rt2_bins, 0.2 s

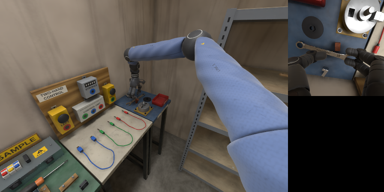R 968 -150 69, -1 0 -100, -77 64 1, 48, tips 0 -36 159, 15 34 160, -15 34 160. Base. Head -13 31. Camera 145 -26 582, 83 -20 -53, -23 -97 0

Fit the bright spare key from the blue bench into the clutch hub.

0 150 140 134 127 128 109 174 128 128 128 128 128 128 128 128 128 128 128 128 128 128
